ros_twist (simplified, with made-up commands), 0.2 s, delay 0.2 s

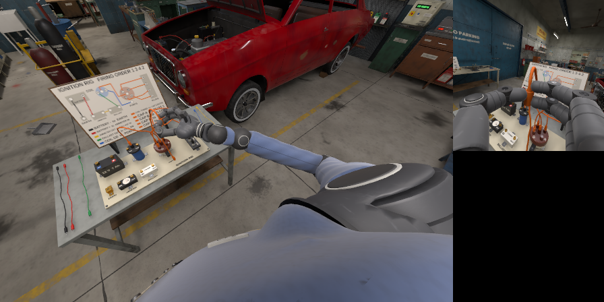R 690 6 1302, 71 70 -1, 70 -71 7, 5, tips 0 -14 157, 15 13 159, -15 15 160. Base. Camera 123 -39 1722, 56 -26 -79, -43 -90 0

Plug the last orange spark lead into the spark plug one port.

twist: {linear: {x: -0.001, y: -0.002, z: 0.000}, angular: {x: 0.00, y: 0.00, z: 0.00}}
gripper: {position: 0.000}
thumb: {thumb_x: 0.000, thumb_y: 0.000, thumb_z: 0.000}
index: {index_x: 0.000, index_y: 0.000, index_z: 0.000}
middle: {middle_x: 0.000, middle_y: 0.000, middle_z: 0.000}
cmd_vel: {linear: {x: 0.000, y: 0.000}, angular: {z: 0.00}}
